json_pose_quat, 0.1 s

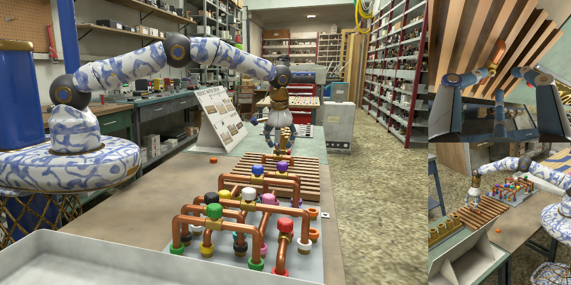R 638 326 63, 1 26 -97, 0 97 26, 48, tips 0 -32 147, 28 16 147, -28 16 147. Base. Camera 738 -719 338, -30 92 -24, 95 31 -1
{"arm": {"position": [0.638, 0.326, 0.063], "rotation": [0.003, -0.001, 0.991, 0.131], "gripper": 0.048, "thumb": [0.000, -0.032, 0.147], "index": [0.028, 0.016, 0.147], "middle": [-0.028, 0.016, 0.147]}, "base": [0.000, 0.000, 0.000]}

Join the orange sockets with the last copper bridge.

{"arm": {"position": [0.638, 0.327, 0.042], "gripper": 0.049}}
